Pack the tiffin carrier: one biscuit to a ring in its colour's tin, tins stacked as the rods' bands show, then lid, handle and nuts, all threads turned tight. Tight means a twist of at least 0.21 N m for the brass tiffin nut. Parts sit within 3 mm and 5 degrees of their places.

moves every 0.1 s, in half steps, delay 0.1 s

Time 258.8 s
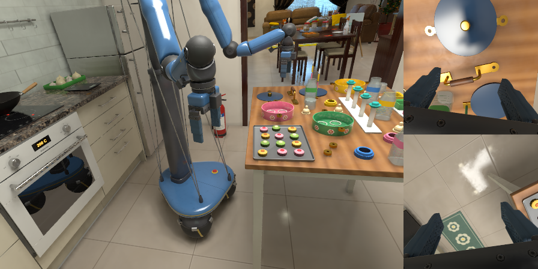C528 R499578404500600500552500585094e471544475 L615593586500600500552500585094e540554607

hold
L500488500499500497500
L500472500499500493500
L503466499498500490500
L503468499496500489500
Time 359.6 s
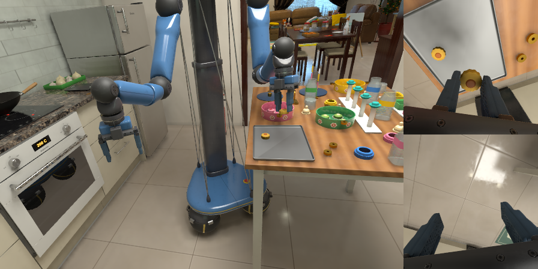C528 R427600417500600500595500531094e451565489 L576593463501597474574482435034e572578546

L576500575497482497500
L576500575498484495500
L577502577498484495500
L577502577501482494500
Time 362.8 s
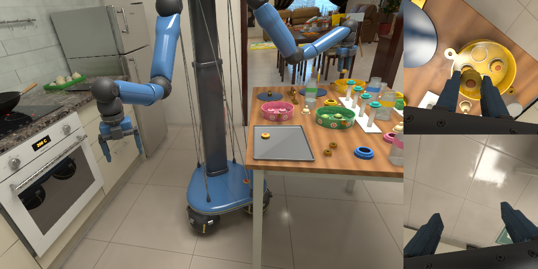C528 R427601417500600500595500531094e451565489 L700598592504600501598496520034e623565580

L520552523
L509540509
L501520503
hold
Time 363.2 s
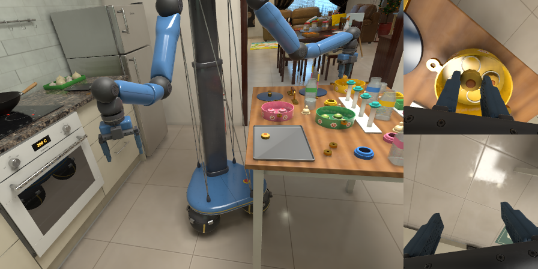C528 R427600417500600500595500531094e451565489 L705609597500600500597500524034e627561583

L500500500
hold
L500502500
L500516500
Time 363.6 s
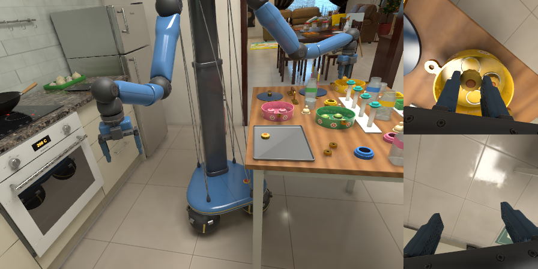C528 R426601417500600500595500531094e451566489 L704610597500600500597500524034e626562583

L500534500
L498546499
L498550499
L500540500
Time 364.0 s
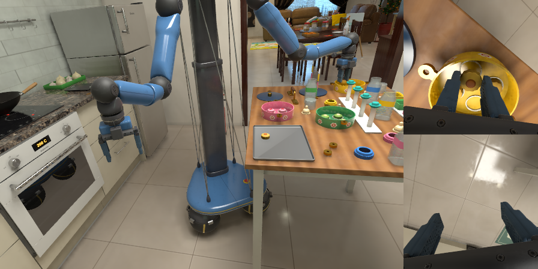C528 R427600417500600500595500531094e451566489 L704616597500600500597500524034e626562582

L500526500500500500509
L500512500
hold
hold
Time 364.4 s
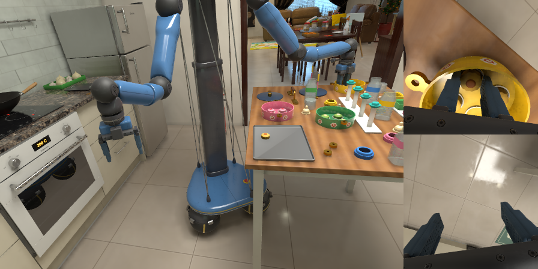C528 R427600417500600500595500531094e451565489 L704623597500600500597500524035e626562582

hold
hold
L500482500
L498458499
L496432494
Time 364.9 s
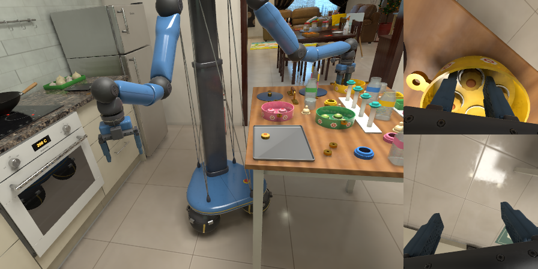C528 R427600417500600500595500531094e451566489 L704621597500600500597500524043e626562582

L491414487
L480410476501500498500
L472420461502500492500
L463436446500500480500
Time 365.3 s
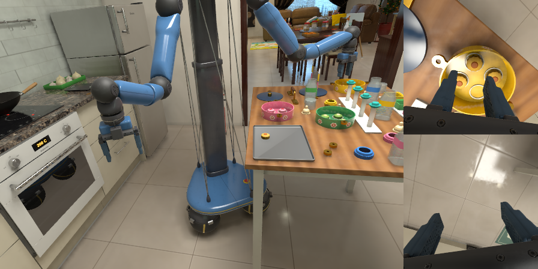C528 R427600417500600500595500531094e451565489 L702604594501600501597499524043e625563581

L454452433502500472500
L446470422501500474500
L440484415498500479500
L436494413495500487500
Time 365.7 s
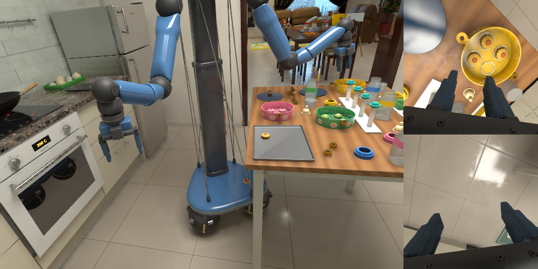C528 R427600417500600500595500531094e451566489 L692593579519598502595481524043e611572575

L435500413493502492500
L435502411492502494500
L434502410492502494500
L431502411490502498500
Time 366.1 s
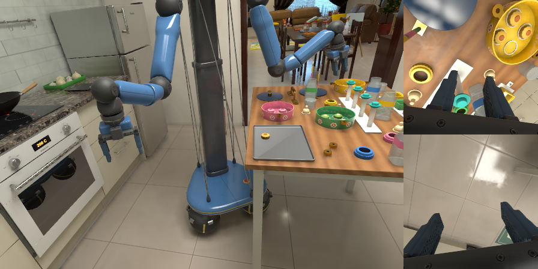C528 R427600417500600500595500531094e451566489 L678592560527596498593474524043e595578569

L430502413489502499500
L427504414491502500500
L424504417490502502500
L423506418489502504500
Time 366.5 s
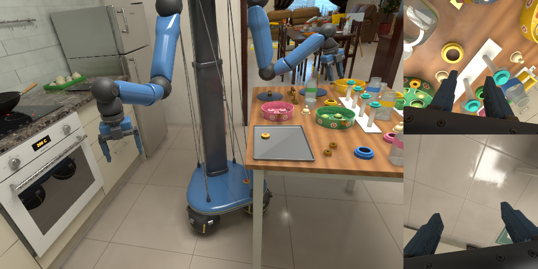C528 R426601417500600500595500531094e451566489 L662592541529595491593474525043e583581568

L422506420490502507500
L420508421490502508500
L417508422490502508500
L414508423491502509500
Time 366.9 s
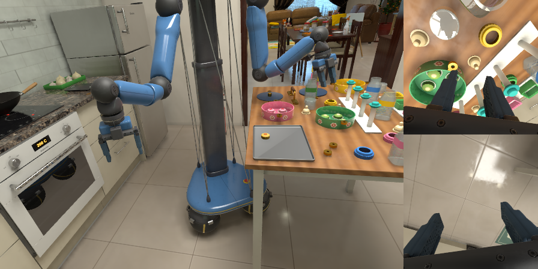C528 R427600417500600500595500531094e451566489 L645593524525595484594479525043e575582569

L413508427491502509500
L412510429493502510500
L411512430495502511500
L407514433496502514500
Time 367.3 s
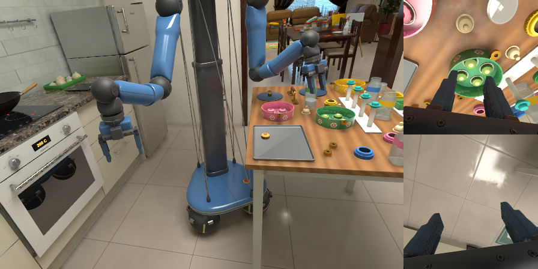C528 R426600417500600500595500531094e451566489 L625595508519596479596486525043e571582571

L406514437498502514500
L405514439499502513500
L404514440501502512500
L404514440501502512500
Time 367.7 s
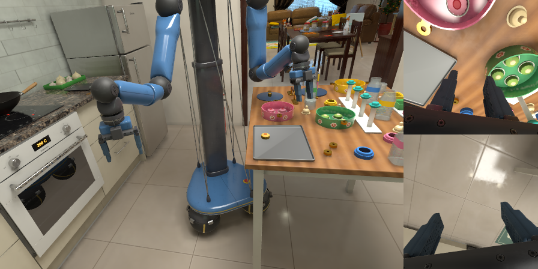C528 R427600417500600500595500531094e451566489 L605598494511597477597495524043e571582570

L403514442502502510500
L403514442504500511500
L403516442505500509500
L405518443507502508500
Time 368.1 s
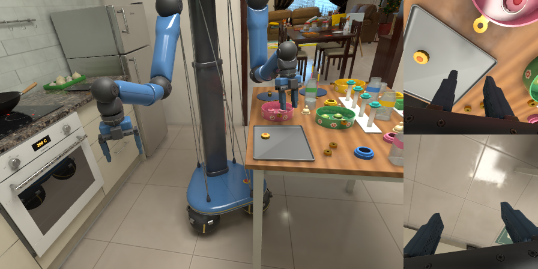C528 R427600417500600500595500531094e451566489 L584601481504598480597501524043e571581562

L408524447512502508500
L420540454518500504500
L434554465523500502500
L460552482520500500500
